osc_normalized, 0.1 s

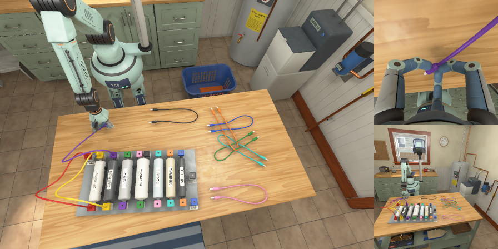R 391 -64 37, 5 -5 -100, -60 -80 1, 10, tips 0 -17 133, 9 9 130, -4 9 129. Base. Camera 884 261 937, -42 12 -90, 18 98 4

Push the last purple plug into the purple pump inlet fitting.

[0.001, -0.001, 0.081, -0.031, 0.001, 0.167, 1.00, 0.000, 0.000, 0.000, 0.000, 0.000, 0.000, 0.000, 0.000, 0.000, 0.000, 0.000, 0.000]
